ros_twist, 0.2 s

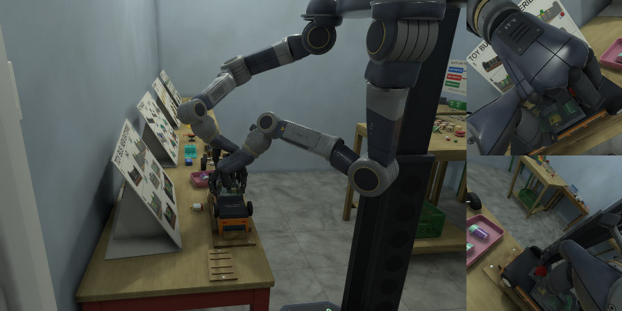R 378 -148 120, 0 0 -100, -97 -26 0, 17, tips 15 31 124, 24 62 125, 6 63 125, -10 43 56, -22 42 50. L 377 -61 94, 1 -2 -100, -100 0 -1, 68, tips 15 -6 124, 24 -89 125, 7 -89 125, -10 -43 56, -22 -42 51. Base. Camera 496 844 530, -13 -93 -34, -99 13 2

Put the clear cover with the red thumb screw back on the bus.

right_twist: {linear: {x: 0.002, y: 0.000, z: -0.007}, angular: {x: 0.00, y: 0.00, z: 0.00}}
right_gripper: {position: 0.003}
right_thumb: {thumb_x: 0.000, thumb_y: 0.000, thumb_z: 0.000}
right_index: {index_x: 0.000, index_y: 0.000, index_z: 0.000}
right_middle: {middle_x: 0.000, middle_y: 0.000, middle_z: 0.000}
right_ring: {ring_x: 0.000, ring_y: 0.000, ring_z: 0.000}
right_little: {little_x: 0.000, little_y: 0.000, little_z: 0.000}
left_twist: {linear: {x: 0.000, y: 0.000, z: 0.000}, angular: {x: 0.00, y: 0.00, z: 0.00}}
left_gripper: {position: 0.053}
left_thumb: {thumb_x: 0.000, thumb_y: 0.000, thumb_z: 0.000}
left_index: {index_x: 0.000, index_y: 0.000, index_z: 0.000}
left_middle: {middle_x: 0.000, middle_y: 0.000, middle_z: 0.000}
left_ring: {ring_x: 0.000, ring_y: 0.000, ring_z: 0.000}
left_little: {little_x: 0.000, little_y: 0.000, little_z: 0.000}
cmd_vel: {linear: {x: 0.000, y: 0.000}, angular: {z: 0.00}}
